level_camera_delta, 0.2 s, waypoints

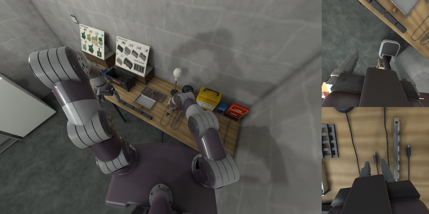R 124 879 550, 16 93 35, 92 0 -40, 33. L -324 561 419, 0 100 0, 99 0 -11, 94. Base. Camera 934, 0 84 54, 100 0 0

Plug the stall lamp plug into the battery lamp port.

R502510503500500500493 L500500500500500500500 B500500500
